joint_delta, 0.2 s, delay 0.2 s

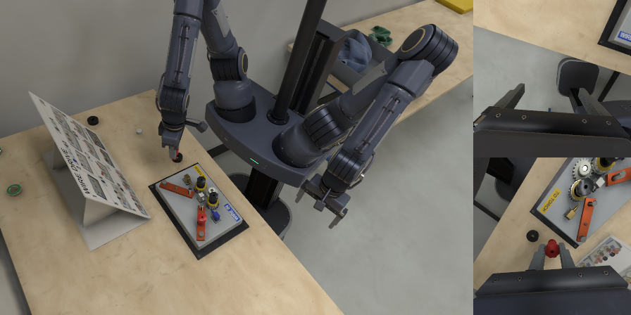R joints -25 29 -11 119 -22 40 -91, 377 -133 973, 0 0 -100, 84 55 0, 27. L joints -10 -5 -35 138 -32 42 -2, 241 330 994, 0 0 -100, 0 -100 0, 110. Torso joints 584. Base. Camera 834 376 1791, -55 -33 -77, -65 75 15

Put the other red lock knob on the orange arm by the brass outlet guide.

R520568601374478581226488 B500500500
